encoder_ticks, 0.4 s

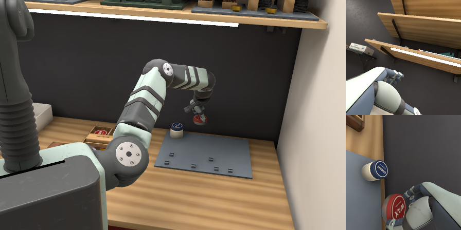R joints 129 35 -66 66 -46 -6 -22, 434 -707 913, -5 -35 -94, 99 -15 0, 35, tips 13 7 104, 13 71 105, 6 37 54, -8 35 49. L joints 143 62 41 111 -17 -3 -4, 540 139 1188, 17 -97 -14, -91 -10 -41, 81, tips 13 10 103, 18 -89 104, 3 -89 105, -11 -90 102. Torso joints 628. Base. Camera -529 33 1496, 76 -48 -43, -52 -86 4
3517,2444,1293,2803,1519,1979,1796,35,13,7,104,13,71,105,6,37,54,-8,35,49,3669,2759,2517,3312,1852,2013,2004,81,13,10,103,18,-89,104,3,-89,105,-11,-90,102,628,0,0,2048

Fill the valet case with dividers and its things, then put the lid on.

3509,2296,1305,2937,1425,2037,1712,20,14,19,103,14,60,105,6,38,52,-8,35,48,3669,2760,2517,3313,1852,2014,2002,81,13,10,103,18,-89,104,3,-89,105,-11,-90,102,629,0,0,2048
